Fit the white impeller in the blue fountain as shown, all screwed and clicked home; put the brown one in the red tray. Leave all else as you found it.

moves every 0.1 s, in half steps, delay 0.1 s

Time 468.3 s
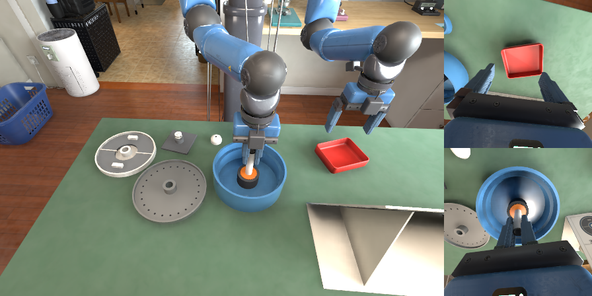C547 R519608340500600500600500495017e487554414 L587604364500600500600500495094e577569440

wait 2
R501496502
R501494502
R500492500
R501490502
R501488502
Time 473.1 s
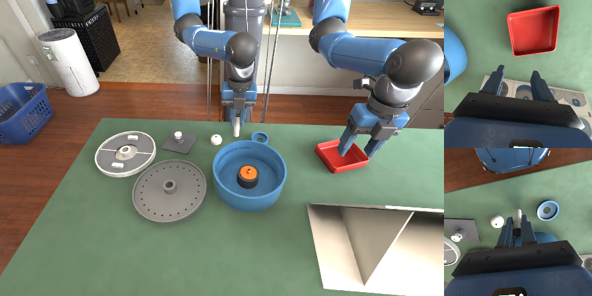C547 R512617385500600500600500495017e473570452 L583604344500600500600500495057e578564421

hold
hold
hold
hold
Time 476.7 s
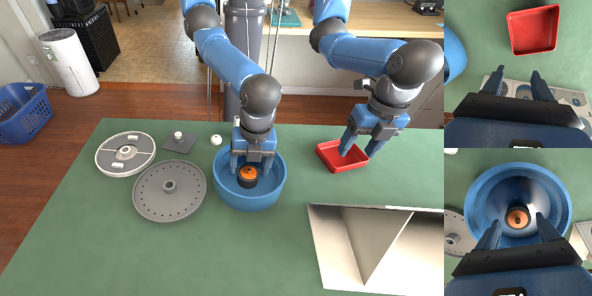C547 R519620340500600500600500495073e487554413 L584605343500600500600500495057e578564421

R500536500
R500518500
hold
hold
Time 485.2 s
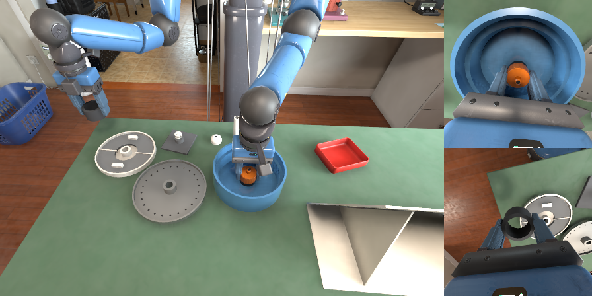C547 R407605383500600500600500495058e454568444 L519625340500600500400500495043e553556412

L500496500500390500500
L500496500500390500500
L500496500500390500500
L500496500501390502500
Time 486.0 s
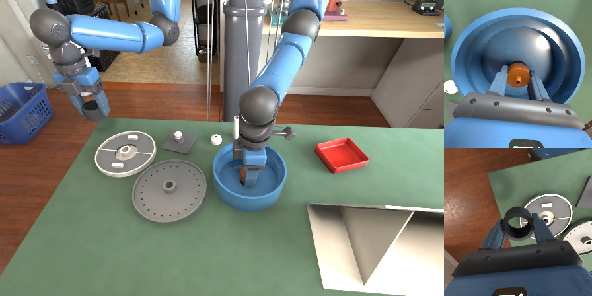C547 R407605383500600500600500495058e454568444 L518625340500600500514500401043e553556412

L500496500501390502500
L500496500501390502500
L500496500501390502500
L500496500501390502500
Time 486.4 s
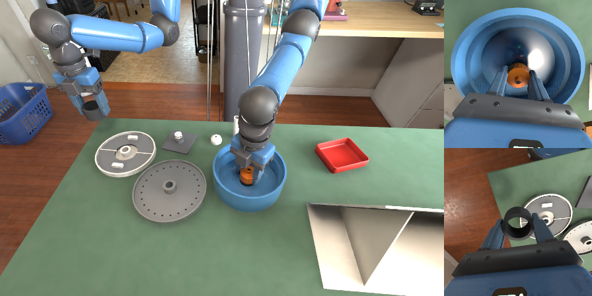C547 R407605383500600500600500495058e454568444 L519625340500600500583500444043e553556412

L500496500501390502500
L500496500501390502500
L500496500501390502500
L500496500499390503500
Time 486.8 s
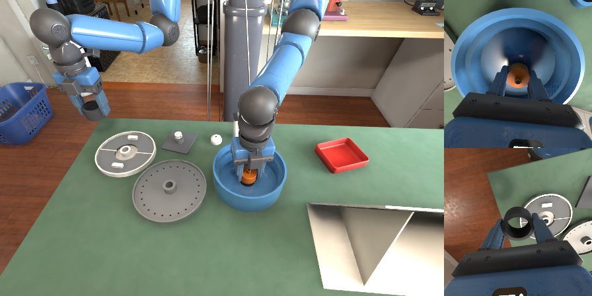C547 R407605383500600500600500495058e454568444 L519625340500600500594500534043e553556411

L500496500499390503500
L500496500499390503500
L500496500498390501500
L500496500498390501500
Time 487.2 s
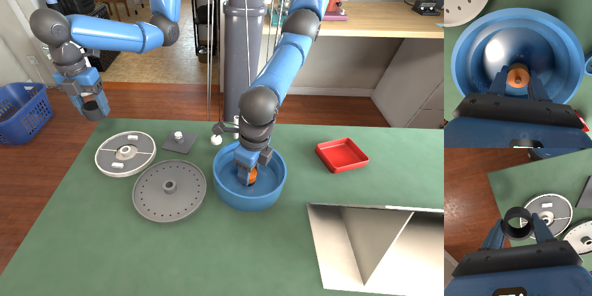C547 R407605383500600500600500495058e454568444 L519625340500600500547500588043e553556411

L500496500498392501500
L500496500498392501500
L500496500500392500500
L500496500500404500500
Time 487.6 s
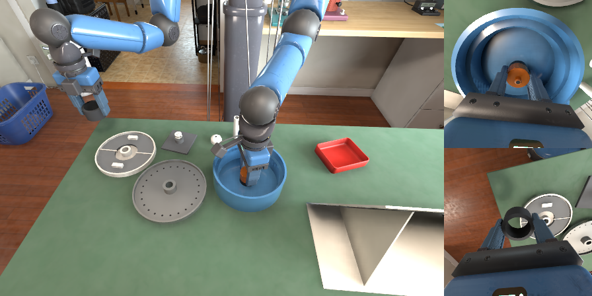C547 R407605383500600500600500495058e454568444 L519625340500600500467500594043e553556411

L500496500498424501510
L500496500500456500500
hold
hold
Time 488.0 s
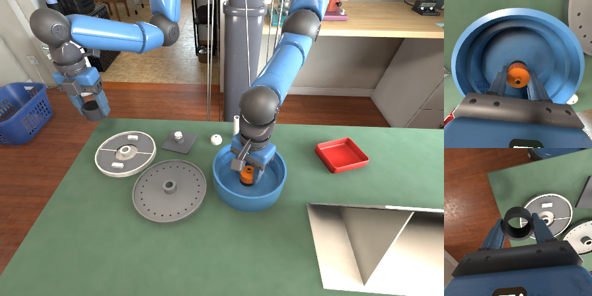C547 R407605383500600500600500495058e454568444 L519625340500600500422499562043e553556411

hold
hold
hold
hold
hold
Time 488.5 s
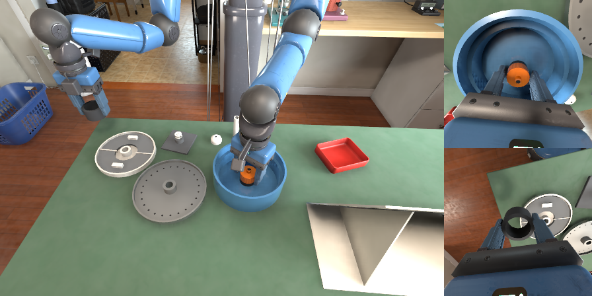C547 R407605383500600500600500495058e454568444 L519624340500600500421499562053e553556411

hold
L501502502
hold
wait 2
L500500500500544500500
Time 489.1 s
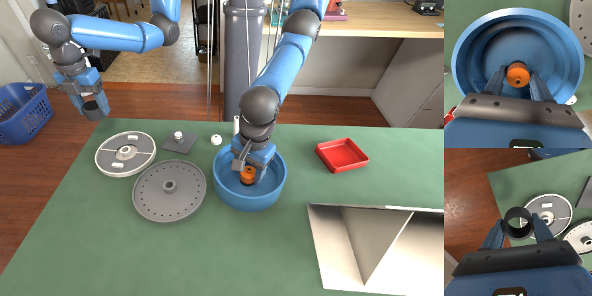C547 R407605383500600500600500495058e454568444 L519625340500600500422499562053e553556412

L500500500498588501500
L500498500498604501500
L501498502500606500500
L500498500499606498500
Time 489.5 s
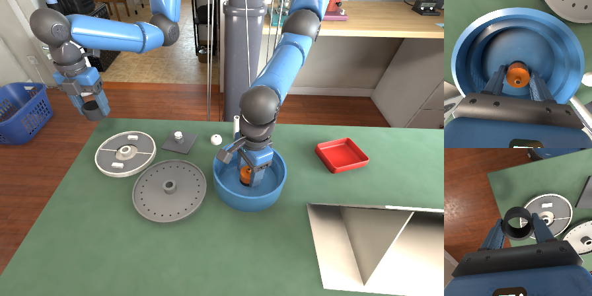C547 R407605383500600500600500495058e454568444 L519625340499600500473500596053e554556412

L500500500500604500500
L500500500500604500500
L500500500500606500500
L500500500500606500500
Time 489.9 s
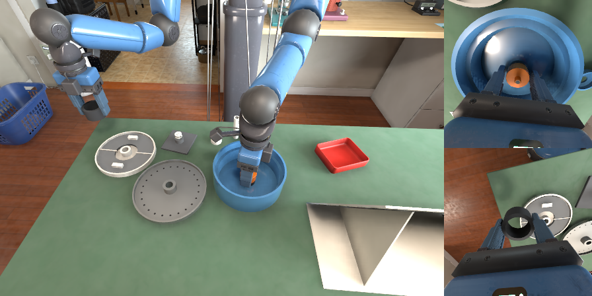C547 R407605383500600500600500495058e454568444 L519625340500600500541500591053e553556412

L500498500500604500500
L501498502500604500500
L501500502500606500500
L500500500500606500500
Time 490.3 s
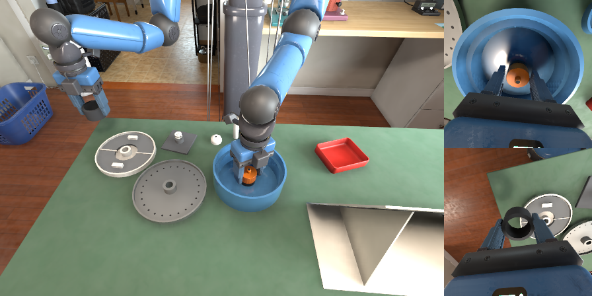C547 R407605383500600500600500495058e454568444 L519625340500600500594500534053e553556412

L500500500500604500500
L500498500500604500500
L500500500500606500500
L500500500498606501500
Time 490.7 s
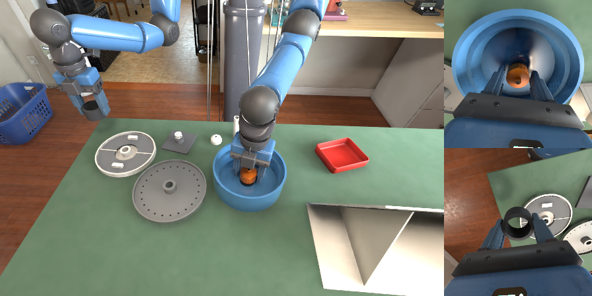C547 R407605383500600500600500495058e454568444 L519625340500600500585500447053e553556411

L501500502498598501500
L501498502500560500500
L500498500
L499498498500502500500
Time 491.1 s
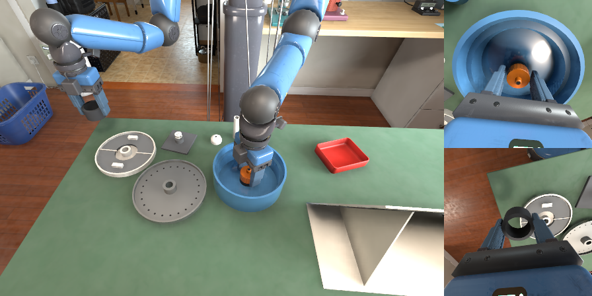C547 R407605383500600500600500495058e454568444 L519625341499600500544500410053e554556412

L500500500500500500460
L500500500500500500460
L501500502500500500460
hold
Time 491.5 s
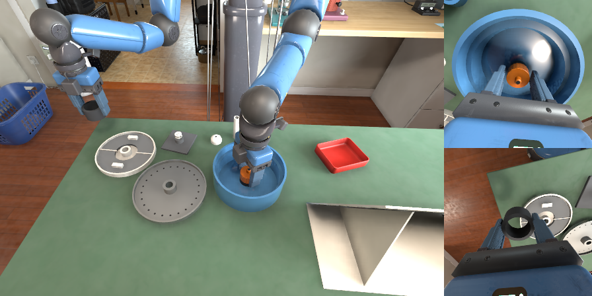C547 R407605383500600500600500495058e454568444 L519625340499600500543500410044e554556412

L500500500500500500460
L500500500500500500490
L500500500500492500490
L500500500500454500490
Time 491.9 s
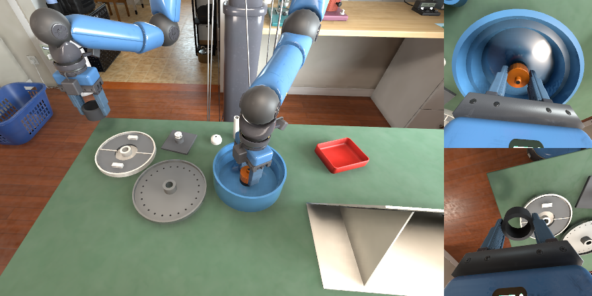C547 R407605383500600500600500495058e454568444 L519625340499600500544500410043e553556412

L500500500500412500500
L500500500500394500500
L500498500500390500500
L500498500500390500500
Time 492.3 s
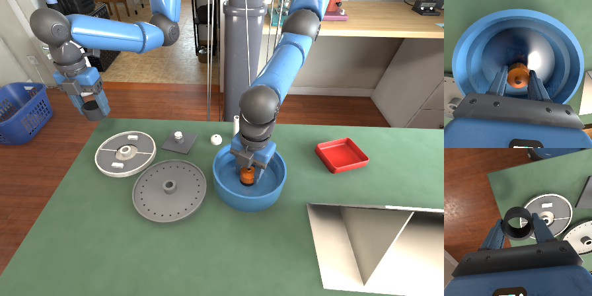C547 R407605383500600500600500495058e454568444 L519625340500600500593500464043e553556412

L500500500500390500500
L500500500500390500500
L500500500500390500500
L500500500501390502500
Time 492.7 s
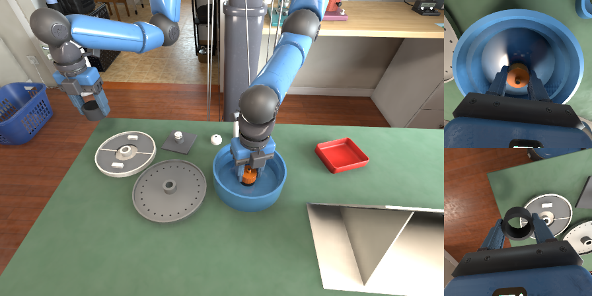C547 R407605383500600500600500495058e454568444 L519625340500600499589500545043e553556412

L501498502501390502500
L501498502501390502500
L501500502501392502500
R501498502 L501500502501390502500
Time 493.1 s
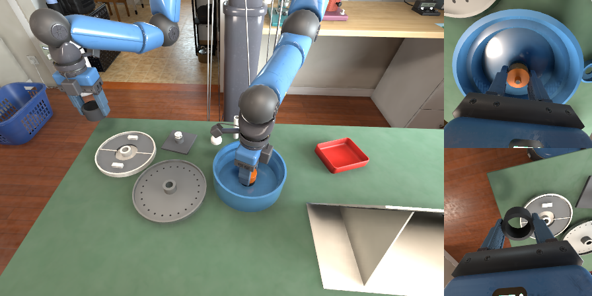C547 R407605383500600500600500495058e454568444 L518624340500600500527500596043e553556412

L501500502501390502500
L501500502501390502500
L501500502501392502500
L501500502501408502500
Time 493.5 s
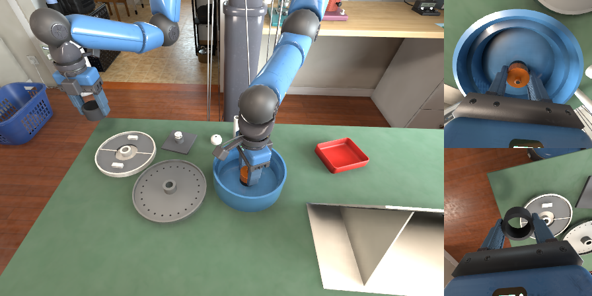C547 R407605383500600500600500495058e454568444 L518624340500600500455500590043e553556412

L501500502501428502510
L501500502501458502500
hold
hold
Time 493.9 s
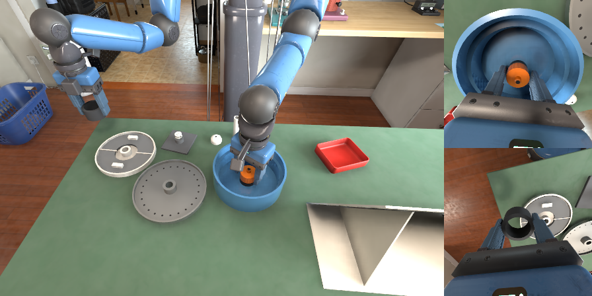C547 R407605383500600500600500495058e454568444 L519624340500600500421500562053e553556412

hold
hold
hold
L500498500
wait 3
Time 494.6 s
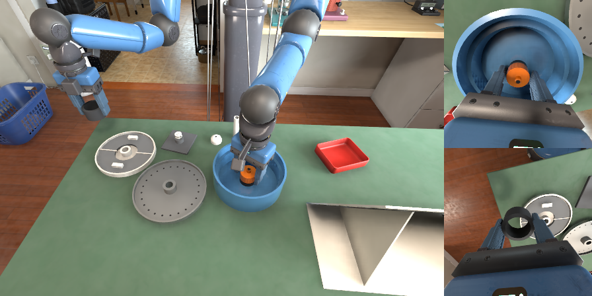C547 R407605383500600500600500495058e454568444 L519624340500600500421500562053e553556412

L499500498500544500500
L499500498500588500500
L500498500498604501500
L501498502498606501500
